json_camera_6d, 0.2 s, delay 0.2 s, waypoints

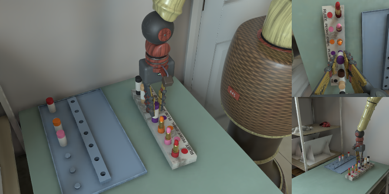R 31 31 874, 0 74 67, -93 25 -27, 21. Base. Camera 1480, 0 -74 -67
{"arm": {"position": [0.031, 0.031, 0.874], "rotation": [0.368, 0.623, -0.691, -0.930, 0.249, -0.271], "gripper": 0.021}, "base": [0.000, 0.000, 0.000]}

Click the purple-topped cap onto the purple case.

{"arm": {"position": [0.031, 0.038, 0.881], "rotation": [0.373, 0.624, -0.686, -0.928, 0.251, -0.276], "gripper": 0.000}, "base": [0.000, 0.000, 0.000]}
